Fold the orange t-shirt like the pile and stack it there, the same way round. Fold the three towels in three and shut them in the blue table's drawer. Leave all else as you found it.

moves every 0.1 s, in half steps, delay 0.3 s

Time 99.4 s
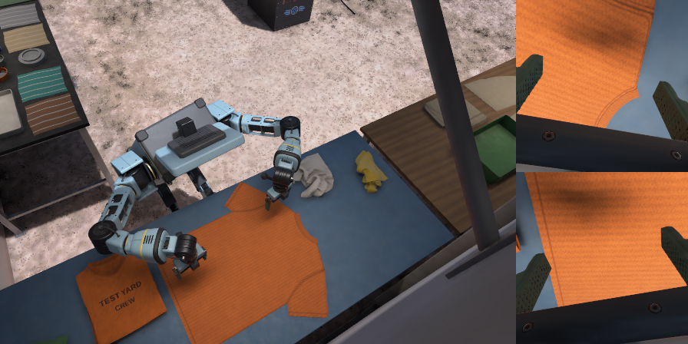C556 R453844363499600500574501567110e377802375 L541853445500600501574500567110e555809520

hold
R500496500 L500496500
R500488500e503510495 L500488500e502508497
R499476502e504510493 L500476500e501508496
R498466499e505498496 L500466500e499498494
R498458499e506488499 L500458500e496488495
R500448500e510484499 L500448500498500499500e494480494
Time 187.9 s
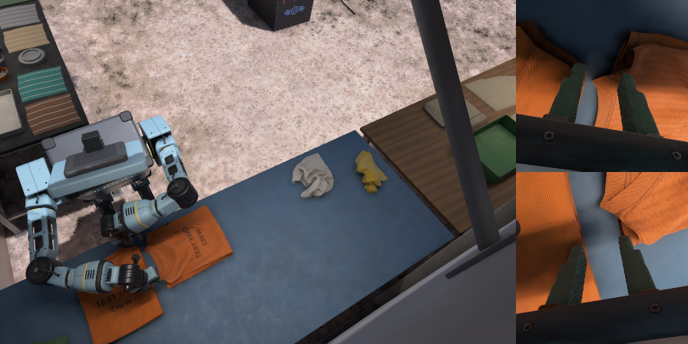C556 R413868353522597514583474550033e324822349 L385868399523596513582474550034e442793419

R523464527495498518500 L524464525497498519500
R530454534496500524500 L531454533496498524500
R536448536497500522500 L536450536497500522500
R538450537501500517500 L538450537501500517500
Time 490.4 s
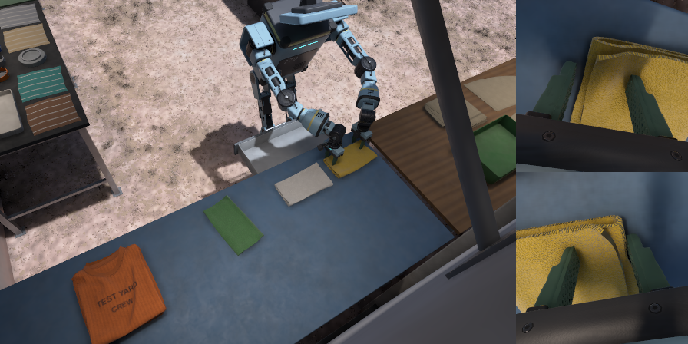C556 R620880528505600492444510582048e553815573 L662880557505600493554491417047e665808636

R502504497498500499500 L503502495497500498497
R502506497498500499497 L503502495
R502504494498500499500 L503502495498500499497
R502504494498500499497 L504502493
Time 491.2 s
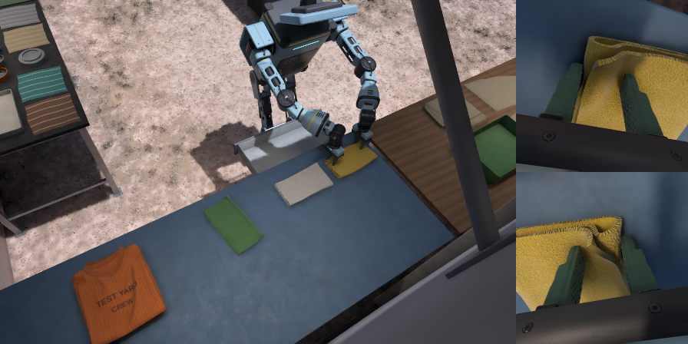C556 R622880526508599489444514582036e553815573 L664880555508599489554487417035e665808636

R501506496498500499500 L503502495498500499497
R499504497500500500497 L502502497
L501502498498500499497
R498506499500500500497
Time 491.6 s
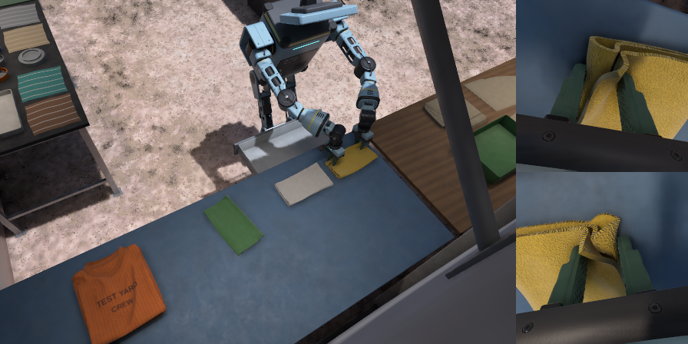C556 R622880525509599487444515582031e554815574 L664880554508599488554485417029e664808636

L500502500500500500497
R497506501502500501497
L500502500502500501497
R498506499501500503497
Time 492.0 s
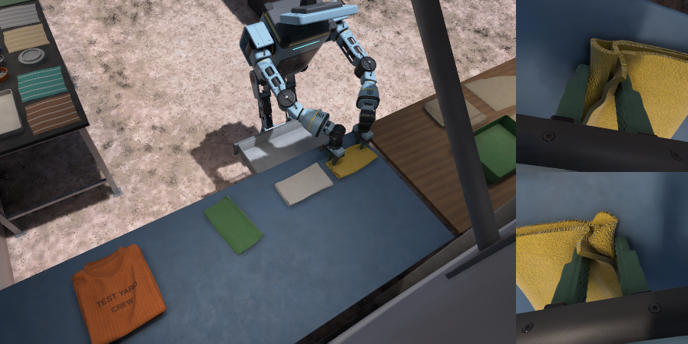C556 R623880525510599487444516581027e553815573 L664880554509599487554484417024e665808636

L500502500500500500497
R497506501
L500504500500500500497
hold
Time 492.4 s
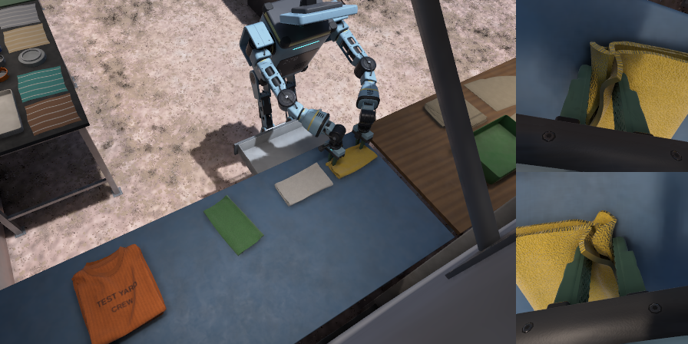C556 R623880524509599487444516581023e554815574 L664880554509599487554484417019e665808636

R497506501502500501490 L500504500502500501491
R497506501502500501490 L500502500502500501491
R497508501502500501493 L502504501502498501494
R497506501502500501493 L502504501500498500494
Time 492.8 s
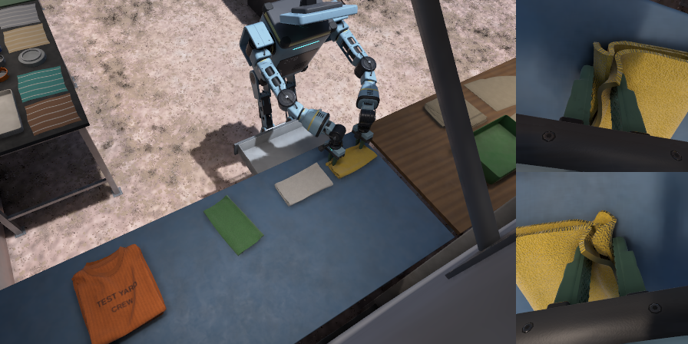C556 R623880525509599487444516581016e554815574 L664880554509599486554484417012e665808636

R497508501500500500495 L502506501500500500495
R498508499500500500495 L502506501502500501495
hold
hold
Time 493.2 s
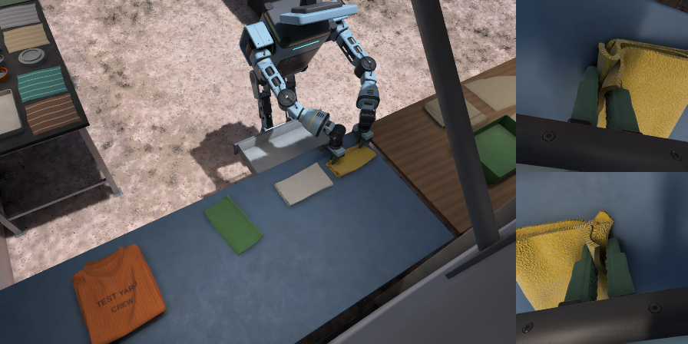C556 R623880525509599487444516581009e554815574 L664880554509599486554484418008e665808636

hold
R498494496 L503494499
R498478496 L504478498501500498500
R501460496497502501500e485480486 L504458498498500499500
R499444497496502499500e477476480 L503444499497500498500
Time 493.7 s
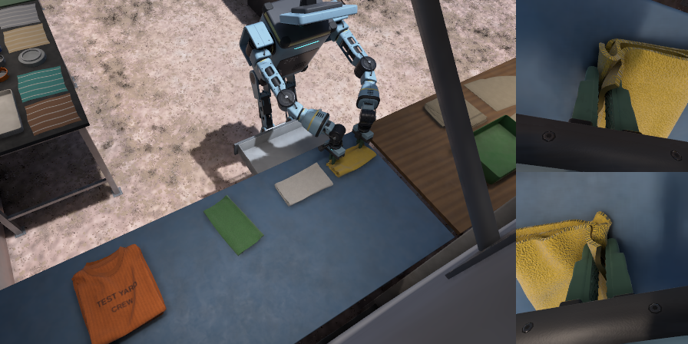C556 R623880525510599487444516581009e553815573 L664880554508599487554484418008e665808636

R495436504495502497500e467480478 L499438504495502497500
R490440512496504495500 L493440510493502496500
R487444520495504497500 L490442515493502496500
R484448525495504497500 L488450521495502497500e533468519
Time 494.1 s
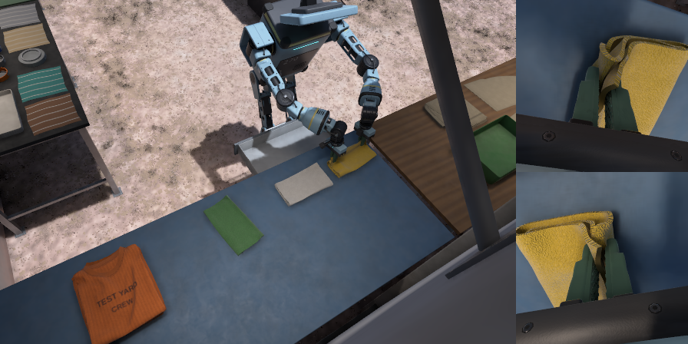C556 R623872524509598485444518581008e551812570 L665872553509598485554483418008e668804637

R480450530493504496500 L486452524495502497500
R477454535493504496500 L480456530495502497500
R475460538495504497500 L478462533495502497500
R474464540495502497500 L477464538495502497500
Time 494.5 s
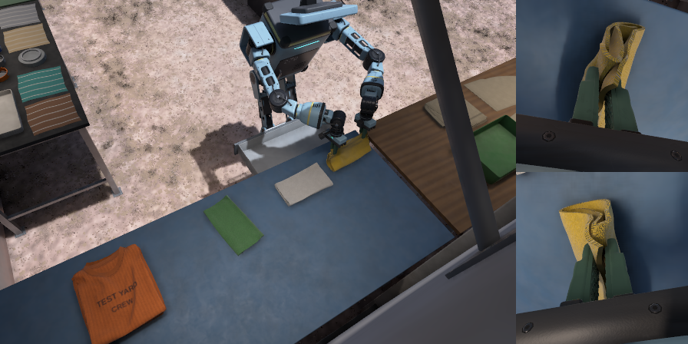C556 R620859528512597481447522582008e541810566 L663859556512597480552477418008e675797641

R471470543495502497500 L475468541497502498500
R470472545497502498500 L473472542497502498500
R469476547497502498500 L471476543497502498500
R468480548497502498500 L470482545497502498500
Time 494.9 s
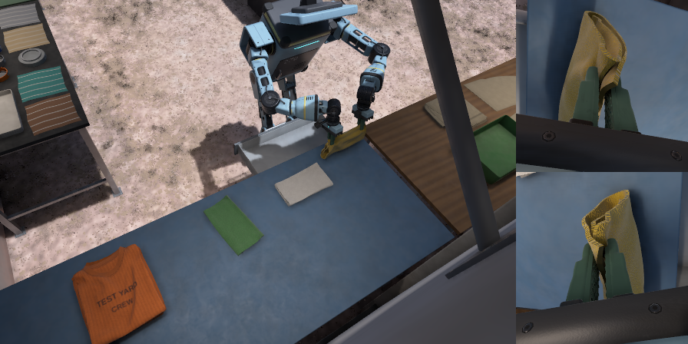C556 R615850536515596476449528582008e532810563 L658850563514596476550472418007e682792647

R467486550497502498500 L470486545495502497500e515486517
R468488548496502499500 L470490545
R474492540496502499500e478500497 L475492538498500499500
R481496528e482498498 L482496527498500499500
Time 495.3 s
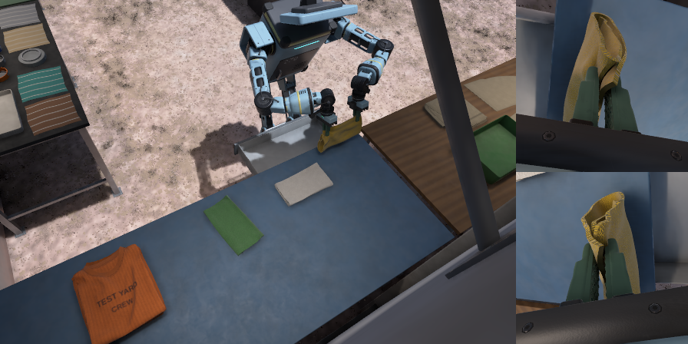C556 R608845546516595473451531581008e524811561 L652845573516595473549469418007e686790652

R490500515 L493500514
hold
L500502500
hold
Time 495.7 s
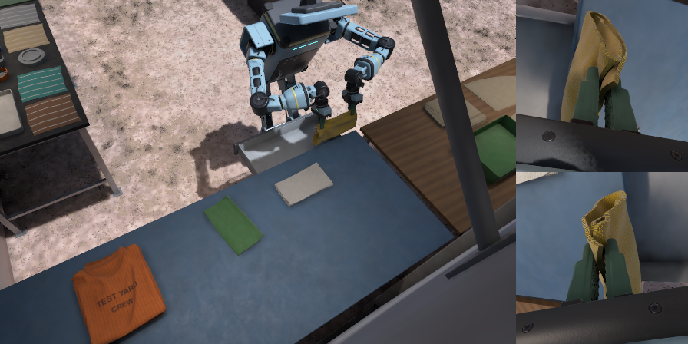C556 R602843555517594471452534581008e519811561 L646843581517594470548466419007e688788655

hold
hold
hold
hold
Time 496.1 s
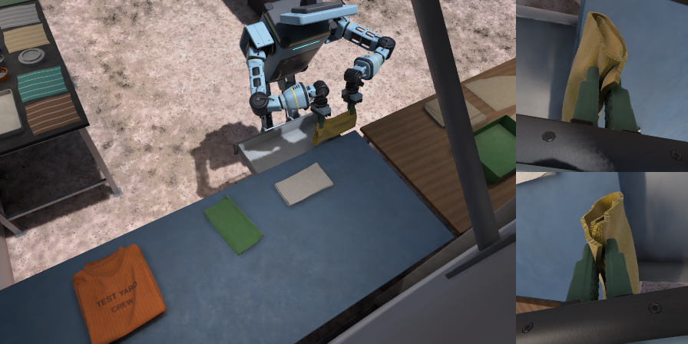C556 R602843556517594471452533581008e519811561 L646843581517594471548466419007e689788655

R500500500498502499500
hold
R500500500
hold
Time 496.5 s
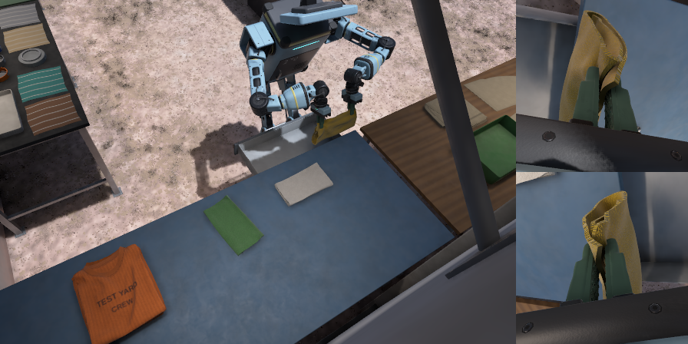C556 R602843556517594471452533581008e519811561 L646843581517594471548466419007e689788655

hold
hold
hold
hold
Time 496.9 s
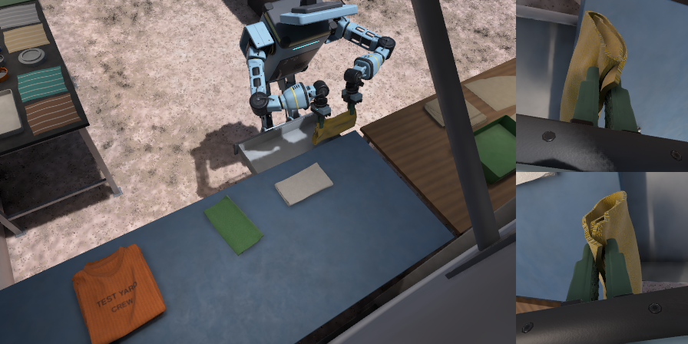C556 R602843556517594471452534581008e519811561 L646843581517594471548466419007e689788655

hold
hold
hold
hold
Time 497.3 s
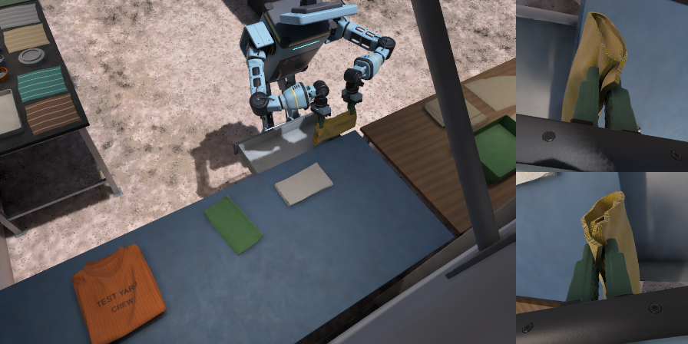C556 R602843556517594471452534581008e519811561 L646843581517594471548466419007e689788655

B500498500
B501494500
B501489500
B501484500
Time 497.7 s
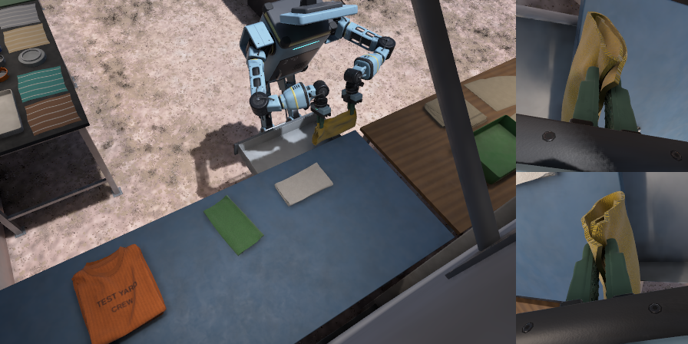C556 R602843556517594471452534581008e519811561 L646843581517594471548466419007e689788655

B501480500
B501476500
B501473500
B502470500
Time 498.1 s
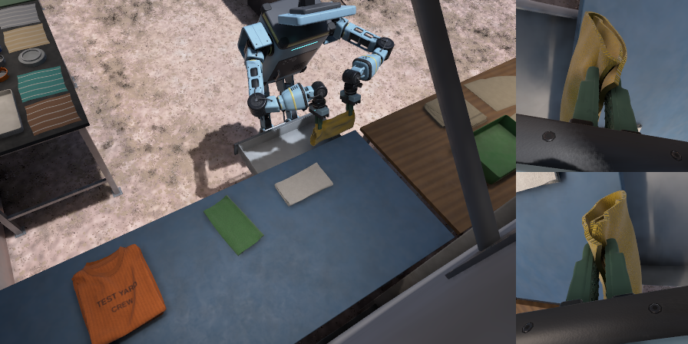C556 R598843553517594471452534581008e515811559 L642843579517594471548466419007e685788652

B502468501
B502466501
B502464500
B502463500
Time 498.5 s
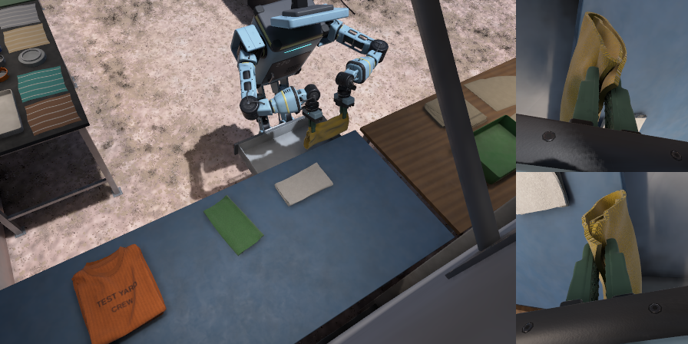C556 R589843547517594471452534581008e505811552 L633843573517594470548466419007e675788646

B502463500
B502462500
B502463500
B502464501
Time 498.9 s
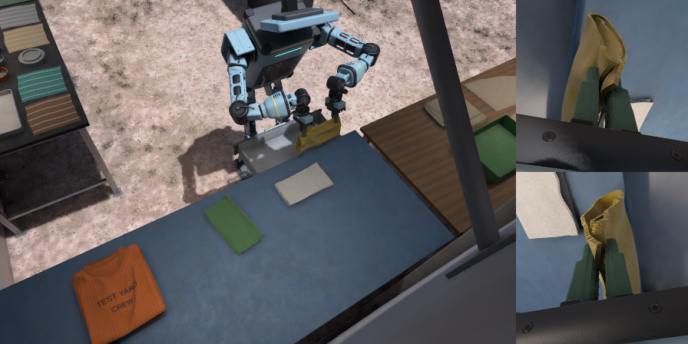C556 R576843538517594471452534581008e493811544 L620843564517594471548466419007e662788638

B502466501
R500500500498500499500 B502469500
B501472500
B501474500
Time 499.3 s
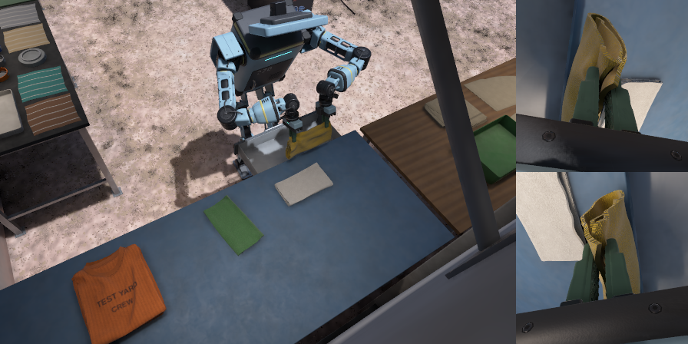C556 R562843529517594471452534581008e479811535 L606843555517594471548466419007e649788629

B501478500
B501482500
B501486500
B501490500
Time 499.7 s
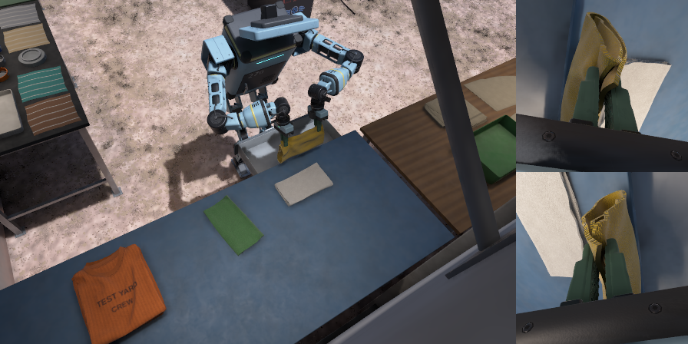C556 R552843522517594470452534581008e468811528 L596843548517594471548466419007e638788622

hold
hold
hold
hold
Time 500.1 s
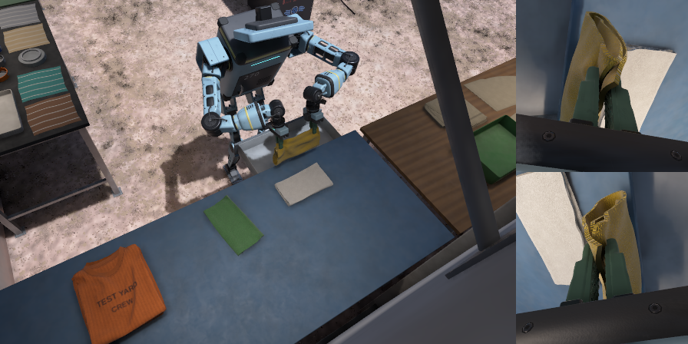C556 R546843519517594470452534581008e463811524 L590843545517594471548466419007e633788618

hold
hold
R500500500
hold
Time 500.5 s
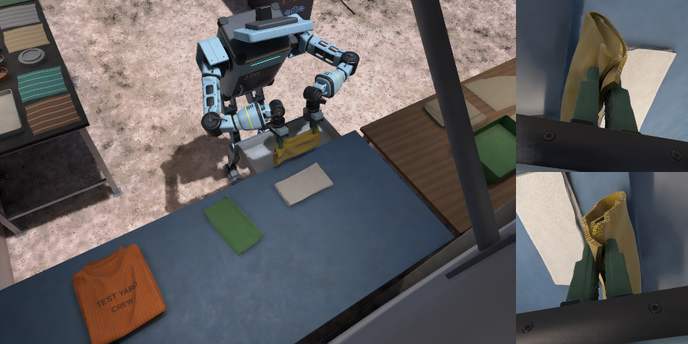C556 R547843519517594470452534581008e463811524 L591843545517594471548466419007e633788618

hold
R501500513 L503500514
R505502529 L505502529
R508506546 L507508548
R510512557e518500502 L508514558
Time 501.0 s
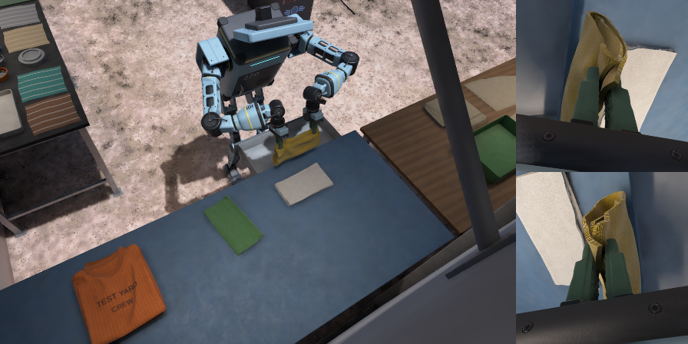C556 R546843519517594470452534581008e463811524 L590843545517594471548466419007e633788618

R509518559e517492499 L508520560
R507526555e518502502 L507526555
R502540544 L503540543
R499552531 L499550531501502498500
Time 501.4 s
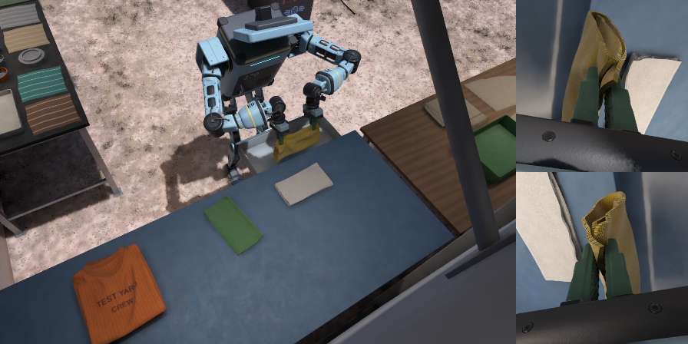C556 R548845528517594470452534581008e466812524 L591845554517594470548466419007e637789624

R496560517 L496558517
R497564508 L497564508
R496564502 L497566505e496530499
R497564501 L499564502e494528498
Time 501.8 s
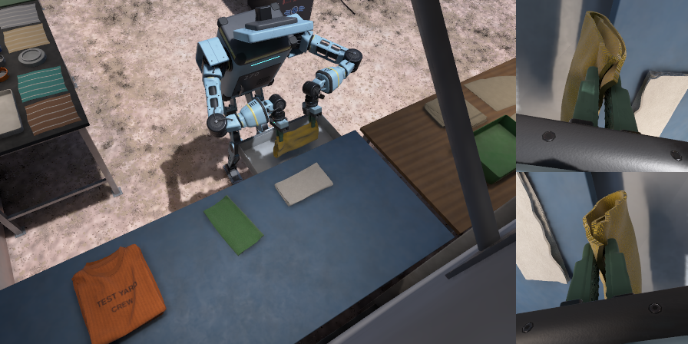C556 R548853538517594470452534581008e468815526 L592853564517594471548466419007e640793631

R501564498 L502562497e494530498
R504564493 L504564493e492532497
R505562489 L507562490
R505562489e495532518 L508560488
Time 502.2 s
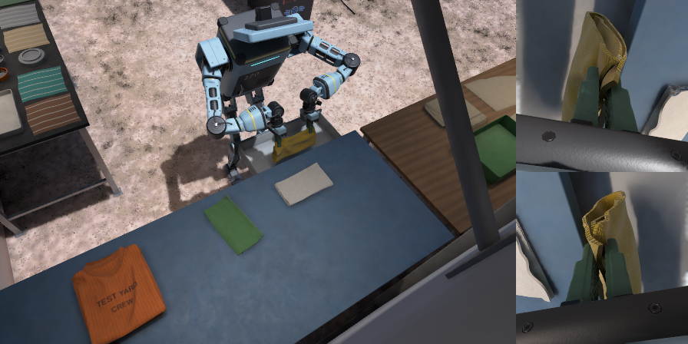C556 R548868539517594471452534581008e466823529 L592868565517594471547466419007e639802630

R498562499500500500500 L500562500502500501500
R492558512503500502500 L491560513503500502500
R485556526505500503500 L485556526505500503500
R480552535508502503500 L481552536508500505500
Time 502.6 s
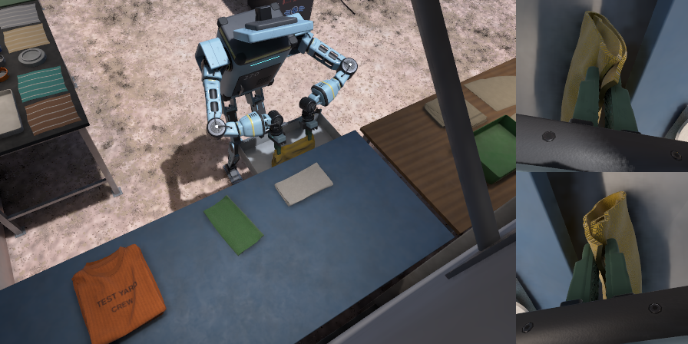C556 R549881537517594471452534581008e465828531 L593881563517594471547466419007e637807630

R478548541511502505500 L478548541512500508500
R474546543513500509500 L476546544514500507500
R474548543517500511500 L476548544516500508500e491518499
R476548540518500509500 L476548540518500509500
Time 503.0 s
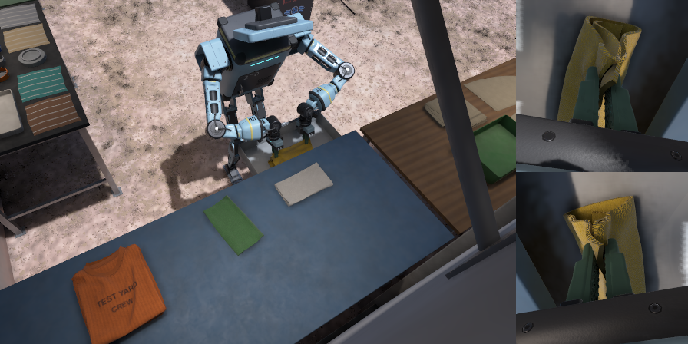C556 R546893542515596475452529582008e463834535 L590893568515596475548471417007e635814631

R482542531514500507500 L483540530516500508500
R488530521511500505500 L488530521512500508500
R493516510 L495516511
R497510505
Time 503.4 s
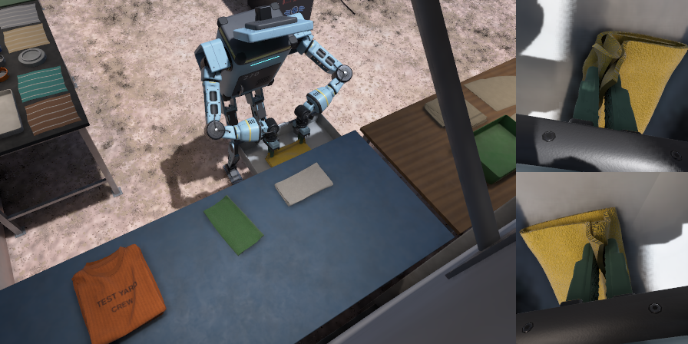C556 R540903551508599486450516585008e462839538 L584903577509599486550483415007e634818631

hold
L502504501
R498508503502500504540 L501504503503500499540
R496506507504500505540 L498500506504500501540
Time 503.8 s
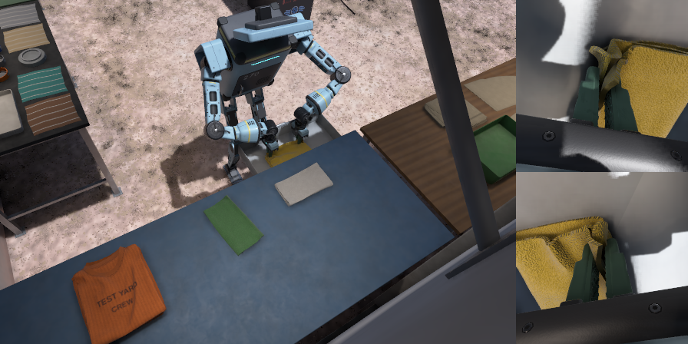C556 R539906553507599490450512586008e461840539 L583907579505599490550489414007e633820631

R493500510507500504534 L495498511505500503540
R492494512509500504500 L493492510507500504525
R491494513511500505500 L491492513510500507500
R491494513510500507500 L491492513510500507500
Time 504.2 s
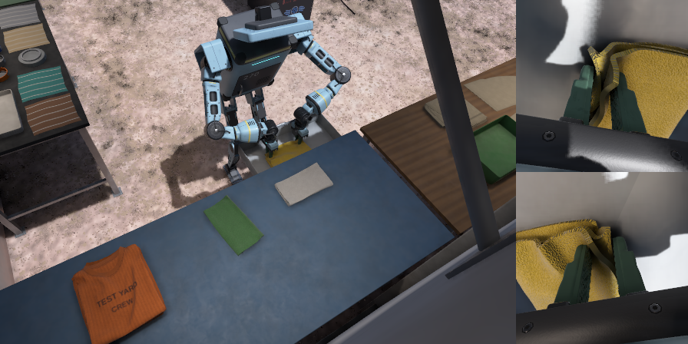C556 R539907555505599491450511586030e462841540 L582907580505600492550490414025e633821631

R494492513508500505500 L494492513509500504500
R497494508505500503500 L496494507
hold
hold
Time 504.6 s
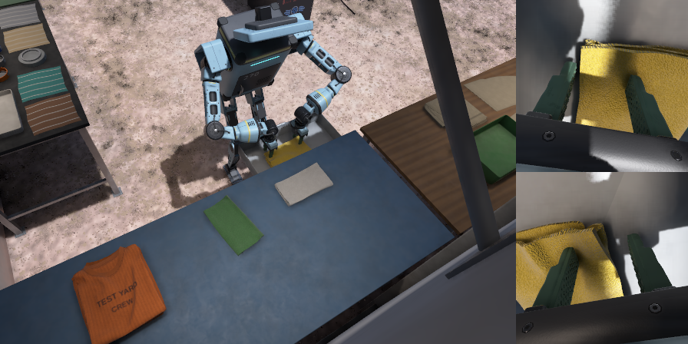C556 R537905557501600498449502586050e462840539 L581905583501600499551499414050e633820631

hold
R495494511 L495494511
R488484521 L488484521
R486468524 L486466524
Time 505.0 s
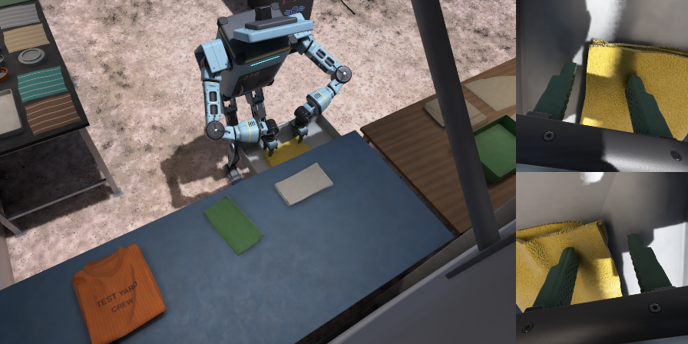C556 R536905558500600500449501586050e462840539 L580905584500600500551500414050e633820631

R488450521 L487450520
R497438505e503476481 L496438507
R504436491 L504436493e513462494
R507434486502500501500 L510434485
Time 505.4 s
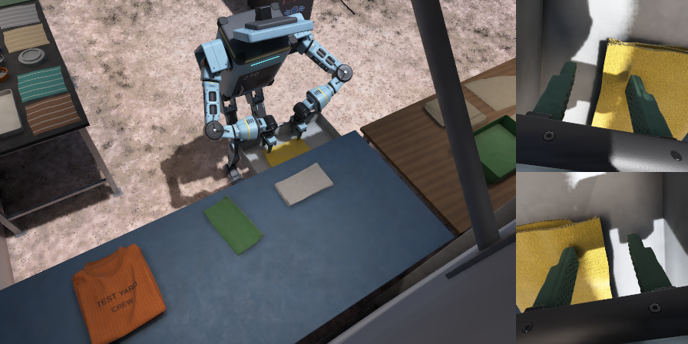C556 R534900562500600500449501586050e460840539 L578899588500600500551500414050e635818633

R508434484 L511436483
R504436479 L513438484
R498438474 L517438485
R492442468 L520440484
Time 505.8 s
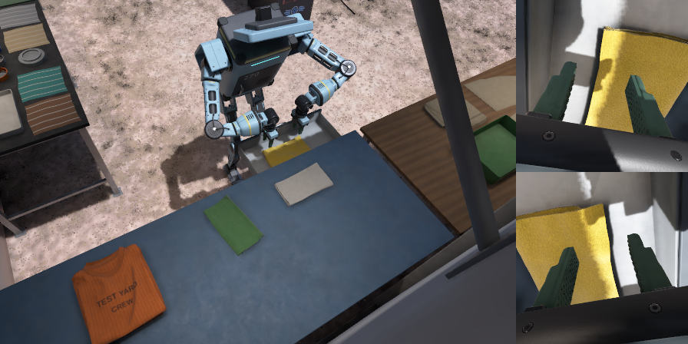C556 R535884560500600500449500586050e462833534 L579883586500600500551500414050e638809632

R488444463 L520444484
R483448460 L523450484
R480452461e477456477 L524452485e508466505
R483462467e477450477 L519462489
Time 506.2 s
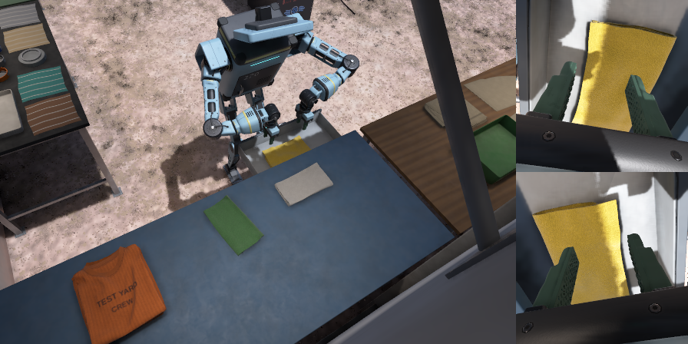C556 R534872554500600500449500586050e461828531 L583872583500600500551500414050e640804633

R488472475e484462485 L514474490
R494488487 L508488496
hold
R500500500
